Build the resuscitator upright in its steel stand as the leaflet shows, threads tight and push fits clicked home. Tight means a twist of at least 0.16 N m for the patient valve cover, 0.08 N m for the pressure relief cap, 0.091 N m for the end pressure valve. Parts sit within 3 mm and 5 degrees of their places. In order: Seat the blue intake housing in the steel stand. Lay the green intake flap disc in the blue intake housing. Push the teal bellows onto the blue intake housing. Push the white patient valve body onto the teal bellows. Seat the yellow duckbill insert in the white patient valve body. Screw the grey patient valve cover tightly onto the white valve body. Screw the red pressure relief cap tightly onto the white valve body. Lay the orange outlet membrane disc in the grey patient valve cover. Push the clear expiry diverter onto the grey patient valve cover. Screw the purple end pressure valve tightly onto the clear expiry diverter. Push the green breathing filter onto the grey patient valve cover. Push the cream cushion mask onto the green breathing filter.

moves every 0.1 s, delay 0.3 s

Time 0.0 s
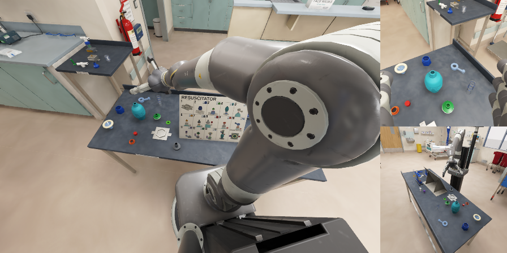C556 R450604388432550554563503577152t500408676i530590678m500590678r470590678e535523272

hold
B500500496
B500500486
B500500472
R501500501 B500500458
R502500501 B500500447
B500500438
B500500431
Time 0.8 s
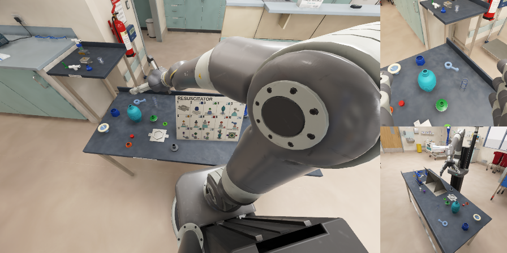C556 R450604388432550554563503577152t500408676i530590678m500590678r470590678e535523273

B500500428
R501500501 B500500428
B500500429
B500500434
B500500442
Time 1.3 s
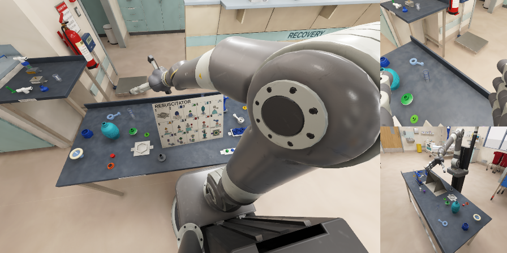C556 R450604388432550554563503577152t500408676i530590678m500590678r470590678e535523273

R499500499 B500500452
B500500464
R499500499 B500500478
R499499499 B500500491
R499499499
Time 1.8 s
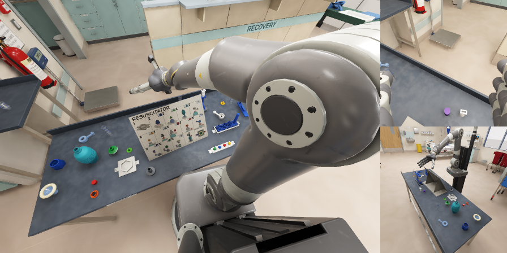C556 R450605388432550553563503578152t500408676i530590678m500590678r470590678e534523273

R499500499
hold
hold
hold
B500500497
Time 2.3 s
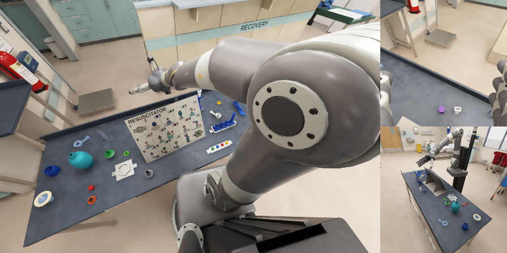C556 R450604388432550554563503577152t500408676i530590678m500590678r470590678e535523272

B500500489
B500500477
R501500501 B500500464
B500500453
B500500444
R501500500 B500500437
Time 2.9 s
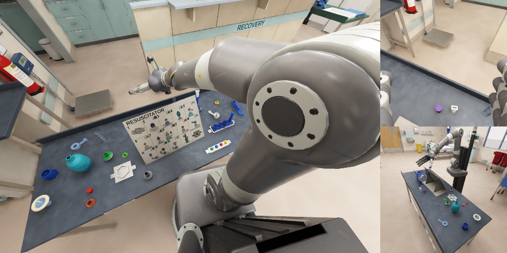C556 R450604388432550554563503577152t500408676i530590678m500590678r470590678e535523273

B500500431
R501500500 B500500427
B500500424
R501500500 B500500424
B500500426
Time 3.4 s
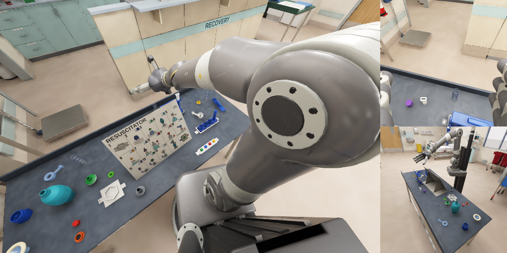C556 R450605388432550554563503577152t500408676i530590678m500590678r470590678e535523273

B500500430
B500500435
B500500442
R499499500 B500500451
B500500462
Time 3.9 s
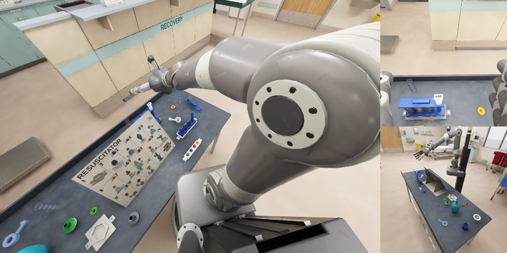C556 R451605388432550553563503578152t500408676i530590678m500590678r470590678e535523273

R499500499 B500500474
B500500486
R499500499 B497500495
B487500500
B473500501
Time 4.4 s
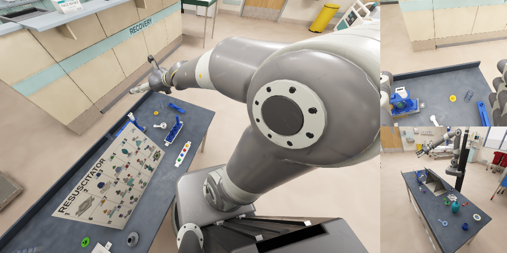C556 R450605388432550553563503578152t500408676i530590678m500590678r470590678e535523272

B459500500
B449500500
B444500500
B443500500
B448500499
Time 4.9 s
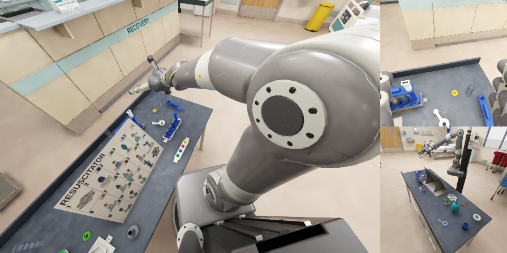C556 R450605388432550553563503578152t500408676i530590678m500590678r470590678e535523269

B456500499
B468500500
B483500500
B495500502
B500500508
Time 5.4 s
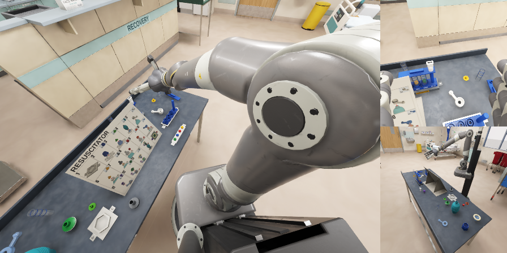C556 R450604388432550554563503577152t500408676i530590678m500590678r470590678e535523271

B501500518
B501500528
R499500499 B500500536
B500500543
R499499499 B500500551
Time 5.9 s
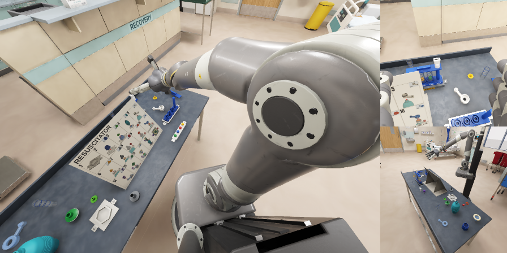C556 R450604388432550553563503578152t500408676i530590678m500590678r470590678e534523273

B500500558
R499500500 B500500564
B500500569
B500500574
R500500499 B500500577
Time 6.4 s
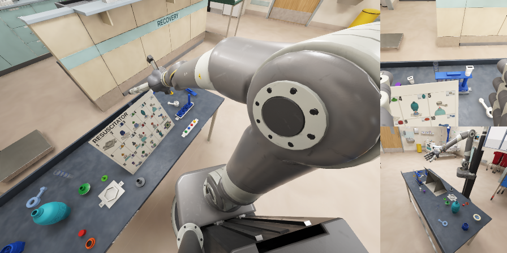C556 R450604388432550553563503577152t500408676i530590678m500590678r470590678e534523272

B500500579
B500500579
B500500580
B500500579
B500500577
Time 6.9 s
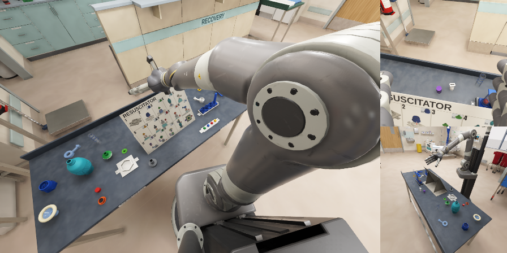C556 R449605387432550554563503577152t500408676i530590678m500590678r470590678e534523272

B500500574
B500500571
B500500566
B500500560
B500500552
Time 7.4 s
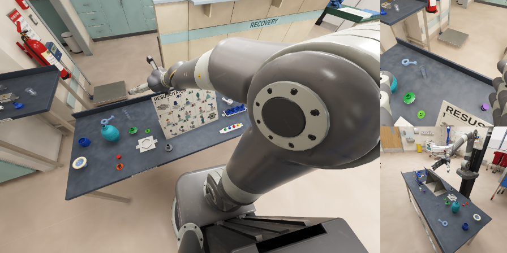C556 R449605387432550554563503577152t500408676i530590678m500590678r470590678e534523272

R501500501 B500500545
B500500538
B500500529
B500500520
R501500500 B500500511
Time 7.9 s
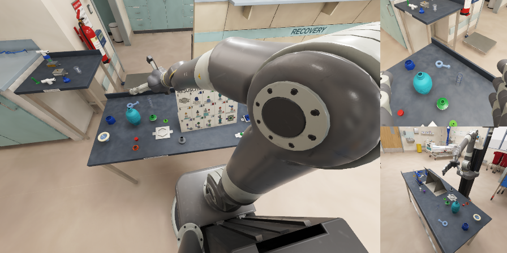C556 R450605388432550554563503577152t500408676i530590678m500590678r470590678e534523272

R502500501
hold
hold
hold
hold
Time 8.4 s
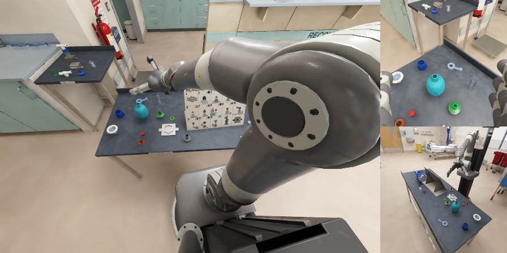C556 R450605388432550554563503577152t500408676i530590678m500590678r470590678e535523273

Ri500505498r500505498
Ri500516492r500516492
Ri500522488r500522488
Ri500522486r500522486
Ri500516489r500516489
Ri500512491r500512491
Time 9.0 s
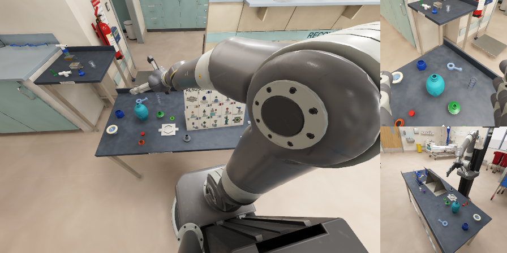C556 R450605388432550554563503577152t500408676i530600674m500590678r470600674e535523273

Ri500508494r500508494
Ri500505496r500505496
Rt500503500m500497500
R494504503t500512500m500489500
R487508506m500489500
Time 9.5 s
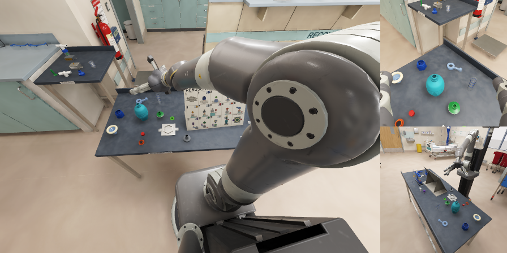C556 R450605388432550554563503577152t500407676i530623658m500590678r470623658e535523273

R476516510499498499500t500510499m500489499
R469523513499497498500t500508499m500490499
R465528516498495496500t500507500m500489500
R464529516497492494500t500507500m500488500
R462530514497490493500t500507500m500488500
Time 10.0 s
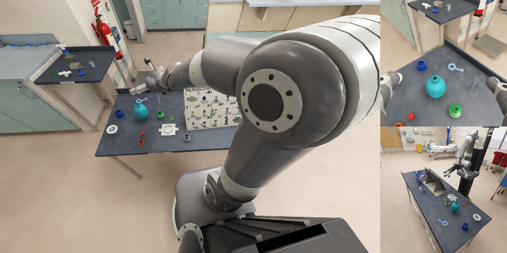C556 R442610391431551552562503579132t500420676i530624657m500576678r470624657e529524283

R461530513497489493500t500507500m500488500
R461530513496489492500t500508500m500488500
R462530513496488491500t500508499m500488500
R461531511497487491500t500509500m500488500
R462531510498487490500t500509500m500495500
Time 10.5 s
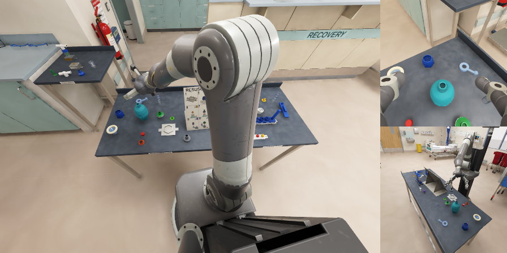C556 R422627399431562537548502588104t500431676i530624657m500558678r470624657e515532307

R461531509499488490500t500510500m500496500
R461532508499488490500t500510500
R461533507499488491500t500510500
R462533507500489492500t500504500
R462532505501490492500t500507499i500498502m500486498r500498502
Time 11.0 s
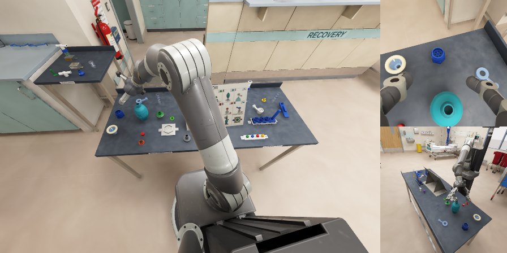C556 R402643403436575518527500596081t500441676i530624657m500546678r470624657e498546320

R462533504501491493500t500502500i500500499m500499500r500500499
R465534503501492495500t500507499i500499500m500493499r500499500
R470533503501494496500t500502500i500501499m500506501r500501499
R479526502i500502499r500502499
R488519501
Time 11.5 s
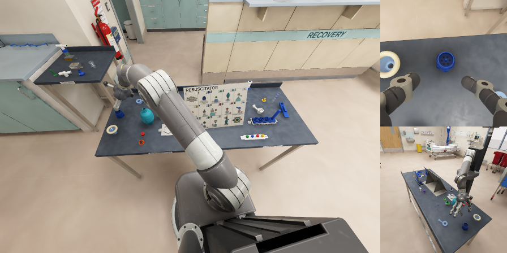C556 R379664406449586504504498600064t500451676i530623658m500539677r470623658e474578332

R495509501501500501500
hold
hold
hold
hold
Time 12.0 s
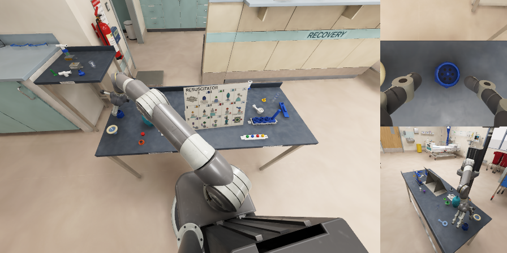C556 R371675407451587502500497600067t500453676i530625657m500543678r470625657e469590334

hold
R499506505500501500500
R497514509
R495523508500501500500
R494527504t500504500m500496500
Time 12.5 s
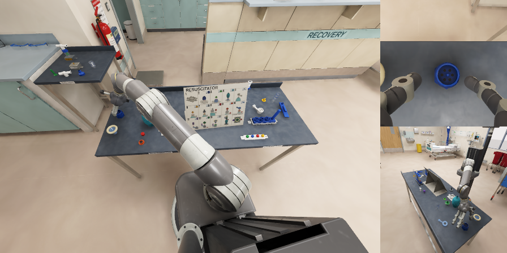C556 R371675407451587503500497600067t500453676i530625657m500543678r470625657e469590334

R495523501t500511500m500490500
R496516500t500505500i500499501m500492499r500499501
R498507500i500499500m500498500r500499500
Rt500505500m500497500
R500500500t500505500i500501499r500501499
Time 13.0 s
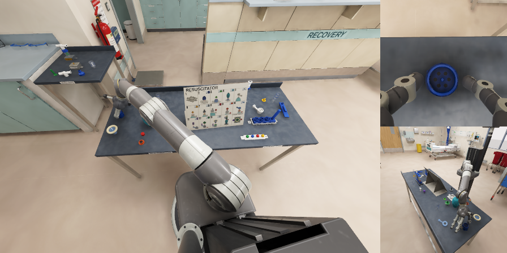C556 R369687410451587503501497600056t500459676i530625657m500538678r470625657e468603337

hold
Rt500506498i500503497m500488497r500503497
Rt500514497i500498501m500476493r500498501
R500498500t500520494i500494505m500467488r500494505
R500490500t500520494i500494505m500468489r500494505
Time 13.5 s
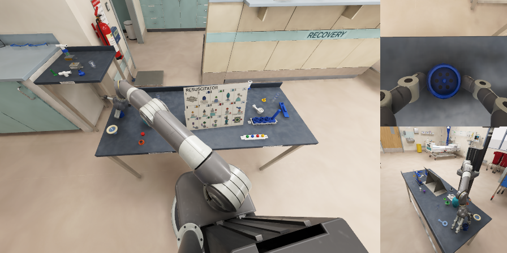C556 R368688410451587503501497600050t500462676i530621660m500535678r470621660e467604337

R501481500t500522494i500495504m500468489r500495504
R504469500500501500500t500521494i500495503r500495503
R507459499i500496503r500496503
R514453498500502500500i500497502m500469490r500497502
R522453497500503500500t500520495i500496503r500496503e510450486
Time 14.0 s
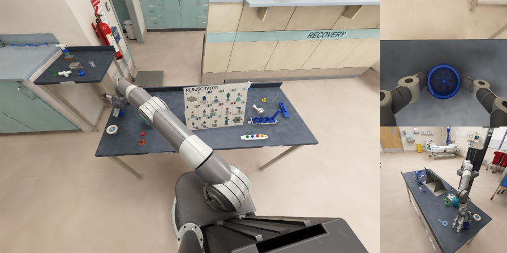C556 R368683410451587503502497600047t500463675i530612667m500533677r470612667e468602336

R530457496500504500500i500498501m500470490r500498501
R536462494499505499500
R542468493499506499500
R545474492500506499500t500519495i500497501r500497501
R548480490500506499500i500496502r500496502
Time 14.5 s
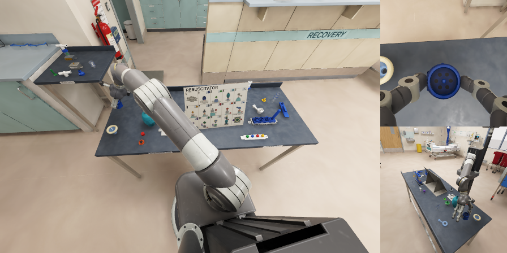C556 R382656408451587507509497600047t500463675i530606671m500534678r470606671e475571328

R549485489499506500500i500495503m500471491r500495503
R550490487499507500500i500494503r500494503
R550494486499507499500
R550498484499507499500
R550502483499507499500i500497501r500497501
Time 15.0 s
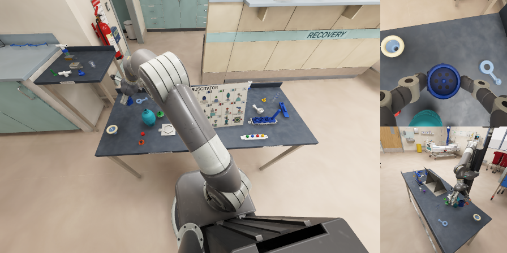C556 R408646402451586513521497598047t500463675i530601674m500534678r470601674e491547317

R549505481499507499500
R548508480500507499500i500497501r500497501
R546513479500506499500
R544517478499506499500
R542521478499506499500
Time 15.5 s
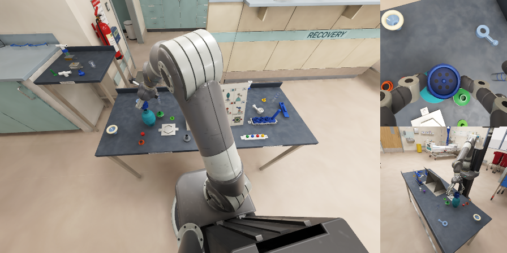C556 R435647393454586520535497594047t500463675i530595676m500534678r470595676e507534306

R540525478499506499500
R536531478499505500500
R531536480500504500500
R523536486500503499500
R516534489499503499500e500507519
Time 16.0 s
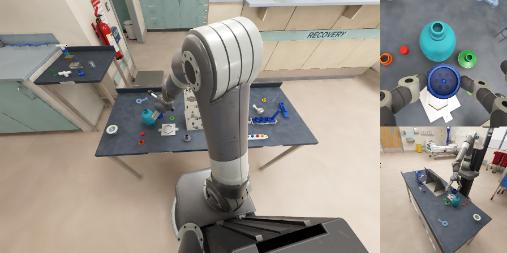C556 R458660381456587524545498589047t500463675i530595676m500534678r470595676e517530301

R510531493e498509521
R505526496500501500500e498509520
R502517498
R501507500
hold
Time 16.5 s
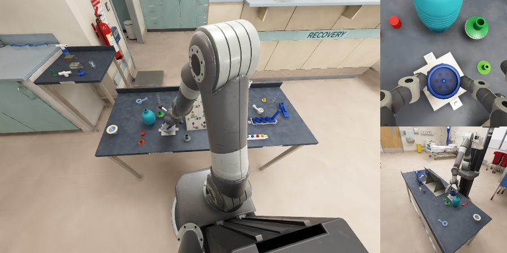C556 R466678375458587526549498587047t500463675i530595676m500534678r470595676e518533311

R500499500
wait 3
R499500500
hold
hold
R500499500
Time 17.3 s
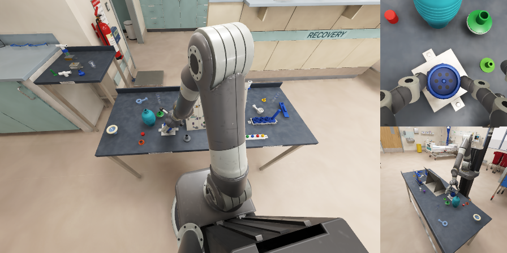C556 R466680375458587526549497587047t500463675i530595676m500534678r470595676e517534312

hold
R500500500
R500505501
R500509502501501501500
R500510502
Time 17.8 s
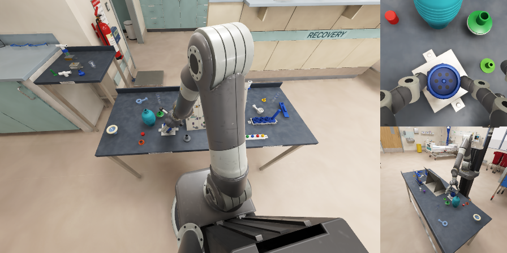C556 R466680375458587526549497587047t500463675i530595676m500534678r470595676e517534312

R500510501500501500500
R500510500
R500509500
R500506500
hold
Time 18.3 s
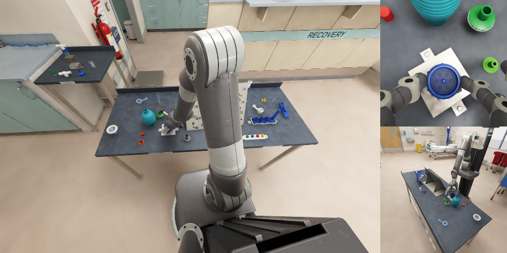C556 R466685376458587527550497586047t500463675i530595676m500534678r470595676e515537317

R501500500
hold
Rt500514497m500478494
Rt500505499m500492498
Rt500499500m500501500
Rt500498500m500502500
Rt500497500m500503500
Rt500496500m500503500
Rt500492500i500514492m500508500r500514492
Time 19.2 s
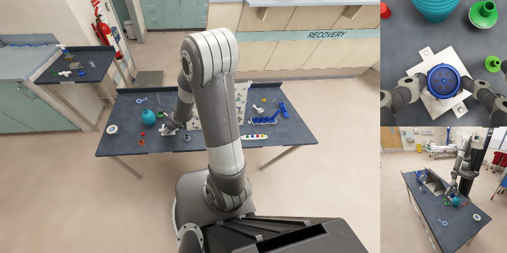C556 R466687376458587527550497586051t500462676i530595676m500536678r470595676e513538318

Rt500494500i500520489m500506500r500520489
Ri500520488r500520488
Ri500516489m500502500r500516489
Ri500511491r500511491
Ri500507494r500507494
Ri500504497r500504497
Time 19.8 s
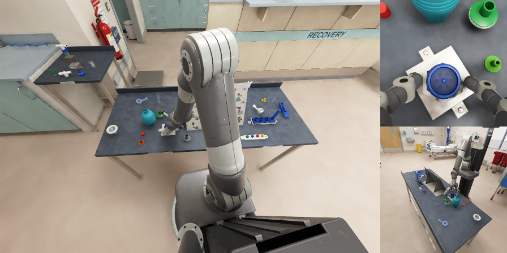C556 R466687376458587527550497586065t500455675i530615665m500543678r470615665e513538318

Rr500502498
hold
R500498500
R500491500
R500483500t500504500m500496500
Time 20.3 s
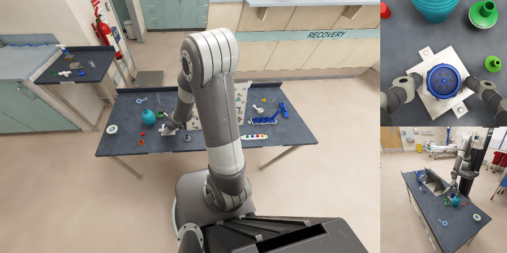C556 R466687376458587527550497586066t500454675i530625657m500544678r470624658e513538318

R498476503t500512500m500488500
R496474508500499500500
R494480512499498499500t500512500m500488500
R494488515498497497500t500503500m500495499e487500493
R494490517499496496500t500514496i500497502m500478493r500503498e481502495
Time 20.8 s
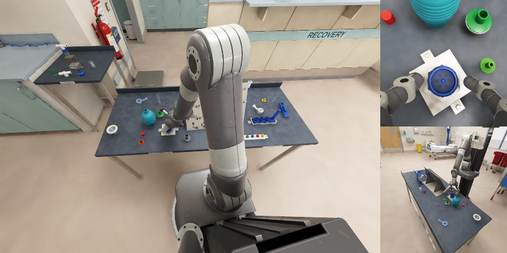C556 R465678377458587527550497587054t500460676i530624657m500537678r470619662e519534312

R494490516499495496500t500504500i500500499m500497500r500506495e483503498
R495490519498494495500t500512497i500499501m500484496r500503497e482505501
R495490528497491491500t500497502i500503498m500505503r500503497e475511506
R497491534497488488500t500498502m500506503e473516512
R503495536498486487500t500496502e475519518
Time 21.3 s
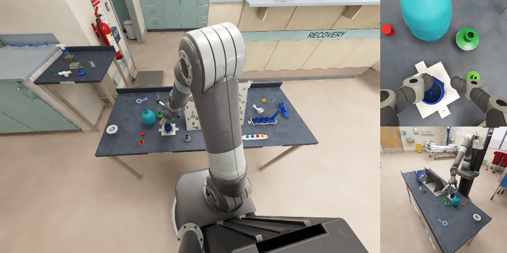C556 R462671385461590522543497590025t500473674i530622658m500521675r470623659e510535310

R510502533499487487500m500505501
R517514524499488488500
R520521511500490491500
R517519499
R510513492
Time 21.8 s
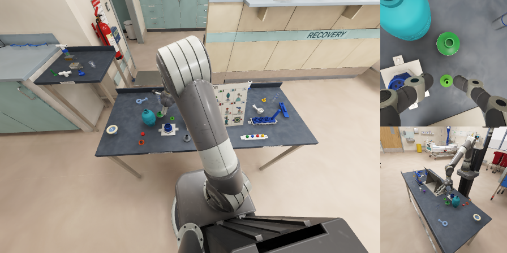C556 R464670403479597511520494598031t500472676i530624658m500526678r470624657e498545319

R504506493
hold
hold
R500500500
R500503500
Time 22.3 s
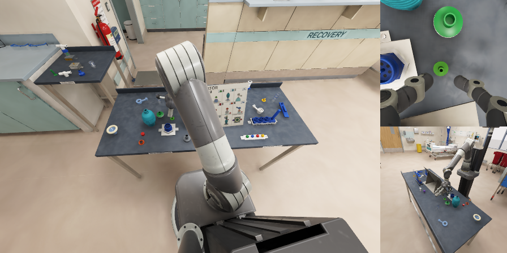C556 R470677402483598510514492599032t500472676i530624658m500526678r470624657e498546321

R499510501
R499518501500500499500
R499524501
R499525500t500507500m500494500
R499520501500500500500t500512500m500488500
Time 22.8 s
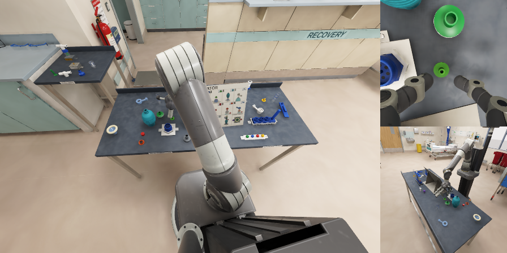C556 R470682402484598510514492599032t500472676i530624658m500526678r470624657e497548323

R499514501t500502499m500497499
Rt500505499i500499501m500493498r500496503
Rt500504500i500501499m500496500r500501500
Rt500503499i500500499m500495499r500500501
R500500500t500505498i500497503m500492497r500495504
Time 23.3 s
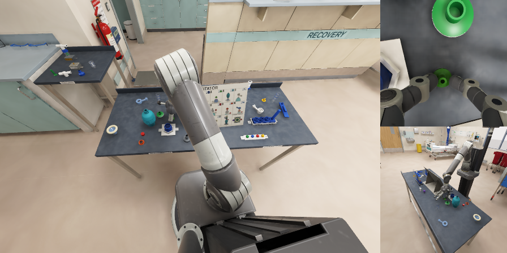C556 R470691403484598509514493599017t500479675i530624658m500519677r470623658e495553328

Rt500507498i500493506m500489496r500493506
Ri500492506m500491497r500490508
Ri500491507r500494504
Rt500507498i500493505m500491497r500496503
Ri500493504m500490496r500499501
